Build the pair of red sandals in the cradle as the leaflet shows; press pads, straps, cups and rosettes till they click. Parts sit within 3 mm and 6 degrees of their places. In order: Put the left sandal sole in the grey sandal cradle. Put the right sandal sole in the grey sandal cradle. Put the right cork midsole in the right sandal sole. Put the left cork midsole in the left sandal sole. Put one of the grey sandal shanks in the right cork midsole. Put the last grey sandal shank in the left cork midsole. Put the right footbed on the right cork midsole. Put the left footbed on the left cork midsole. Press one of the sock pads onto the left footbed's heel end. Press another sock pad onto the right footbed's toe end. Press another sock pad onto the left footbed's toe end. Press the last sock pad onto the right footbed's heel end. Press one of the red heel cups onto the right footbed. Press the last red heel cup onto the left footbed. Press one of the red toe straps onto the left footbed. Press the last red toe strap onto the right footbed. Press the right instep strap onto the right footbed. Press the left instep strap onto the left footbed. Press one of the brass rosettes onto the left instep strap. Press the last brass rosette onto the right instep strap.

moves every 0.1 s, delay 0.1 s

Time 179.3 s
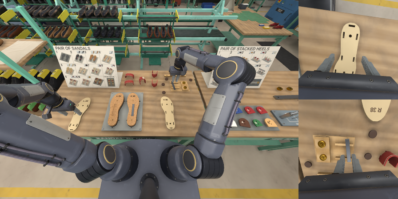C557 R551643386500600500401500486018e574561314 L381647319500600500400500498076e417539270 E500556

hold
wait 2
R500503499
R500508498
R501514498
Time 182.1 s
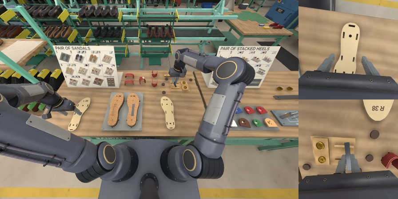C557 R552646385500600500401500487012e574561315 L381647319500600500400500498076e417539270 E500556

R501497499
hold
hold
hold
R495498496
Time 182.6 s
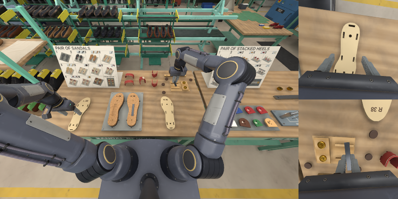C557 R552644385500600500401500487012e574561314 L381647319500600500400500498076e417539270 E500556

R488496493
R478494487
R469494482
R460495478500501500500
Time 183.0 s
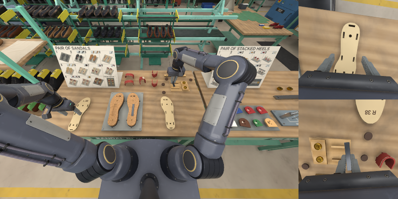C557 R546643383500600500401500487012e572559313 L381647319500600500400500498076e417539270 E500556

R455496475
R455498474500502500500
R455499474
R455499475500502500500e483496499
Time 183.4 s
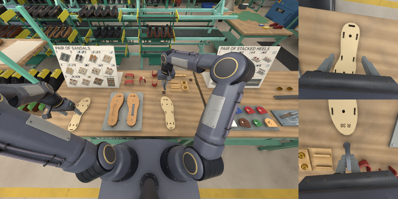C557 R527642373500600500401500489012e565554310 L381647319500600500400500498076e417539270 E500556

R454500474500502500500
R455501474500502501500
R455501475500502501500
R455501474
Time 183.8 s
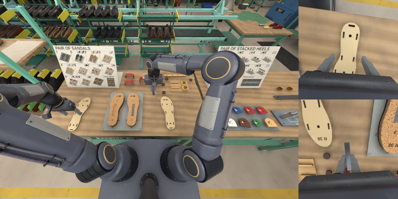C557 R507642362500600500400500492012e556552310 L381647319500600500400500498076e417539270 E500556

R454501474500502500500
R455502475
R455502475500502501500
R455502474500502501500
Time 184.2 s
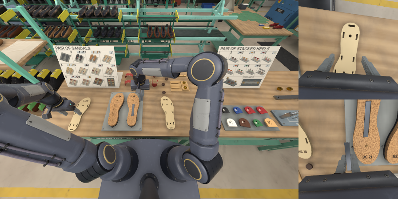C557 R486643351501600500400501495012e544552309 L381647319500600500400500498076e417539270 E500556

R455502474500502501500
R454503474500502500500
R455504475500502500500
R458504476e469511497
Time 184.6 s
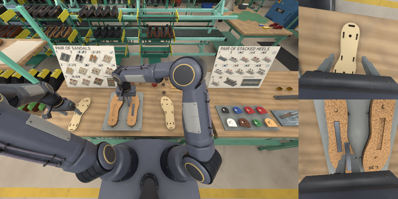C557 R466644340500600500400500498012e529554308 L381647319500600500400500498076e417539270 E500556

R461504478500501501500e472512497
R470505482
R478504486
R486502491
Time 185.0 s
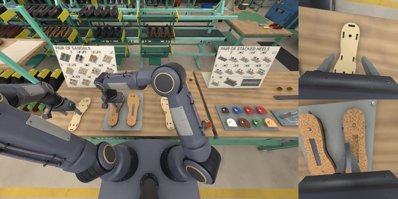C557 R449647331501600500400501500012e517559306 L382647319500600500400500498076e418539270 E500556

R493502495
R496501497
R498500498
R500500498
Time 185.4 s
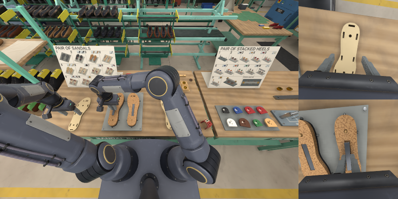C557 R444648329500600500400500500012e513561305 L382647319500600500400500498076e418539270 E500556

hold
hold
hold
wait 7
R501500499501501500500
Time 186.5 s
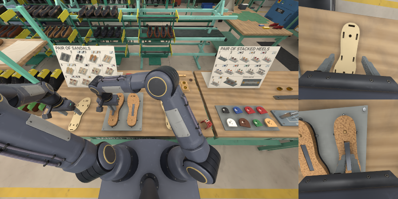C557 R444648329500600500400500500012e513561305 L382647319500600500400500498076e418539270 E500556

R501501499
R501502499
R502502499
hold
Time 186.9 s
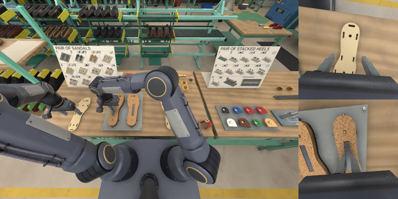C557 R444649329500600501400500501012e513561305 L382647319500600500400500498076e418539270 E500556

hold
R500499499
hold
hold
hold
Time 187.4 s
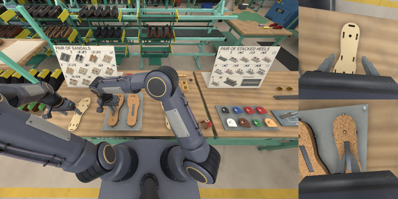C557 R444649329500600501400500501012e512561305 L382647319500600500400500498076e418539270 E500556

R501500499
R501501499499500501500
R501502499
R501502499500500500500
R501501499
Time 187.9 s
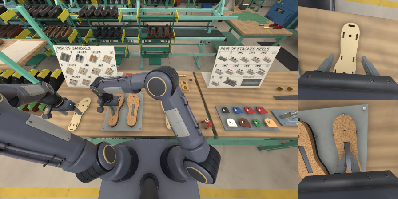C557 R444650329499600500400499501012e513561305 L382647319500600500400500498076e418539270 E500556

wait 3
R501498499500500500514
R501498499500500500506
hold
hold
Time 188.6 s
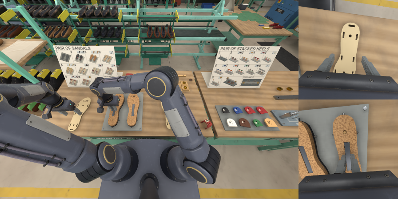C557 R444650329500600500400500501012e512561305 L382647319500600500400500498076e418539270 E500556

hold
hold
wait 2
R502495499
R505490499
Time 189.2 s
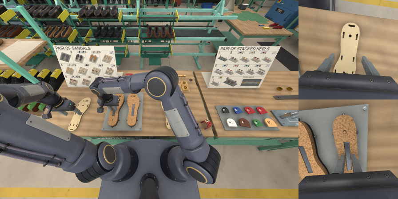C557 R444650329500600500400500501018e512561305 L382647319500600500400500498076e418539270 E500556

R515488498
R527489497
R539491496
R547494496500500500540
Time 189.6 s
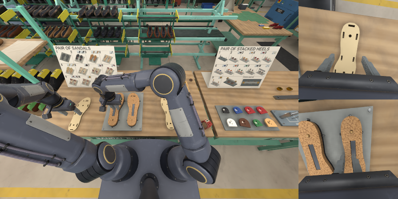C557 R450646328500600500400500501018e518556304 L382647319501600500400501498076e418539270 E500556

R550496496500500500540
R552497495500500500540e540483495
R552497495500500500540e540485494
R552498495500500499540e538487490
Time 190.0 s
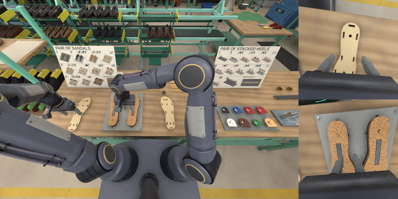C557 R471644326499600500400499501034e535547301 L382647319501600500400501498076e417539270 E500556

R551499496500500499527
R551499496
R552499495
R552500495
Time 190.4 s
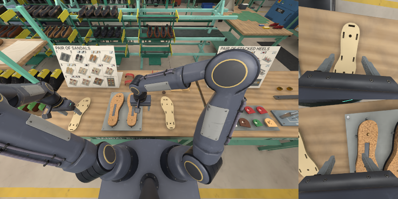C557 R493644325500600500400500501075e552542296 L381647319501600500400501498076e417539270 E500556

R552500496
R550500496
R549502495
R547503496500501500500
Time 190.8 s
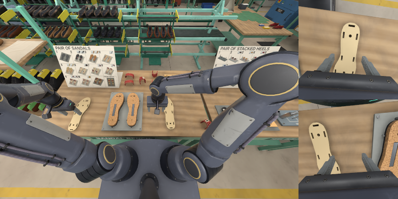C557 R515644323500600500400500501075e566538286 L381647319501600500400501498076e417539270 E500556

R539504497
R531505497
R521504497
R513503498
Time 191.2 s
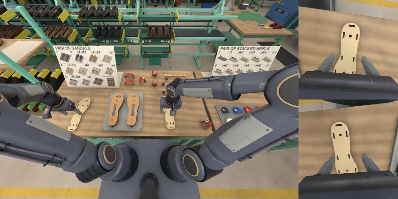C557 R532646322499600500400499501075e574537278 L381647319500600500400500498076e417539270 E500556

R507502499
R504501499
R502500499
hold
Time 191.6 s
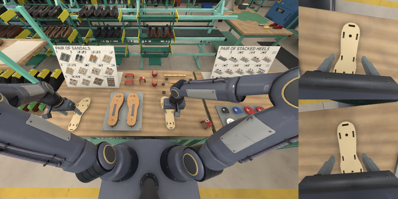C557 R536647321500600500400500502075e576537277 L381647319500600500400500498076e417539270 E500556

hold
R500503499
R500507498
R501514498
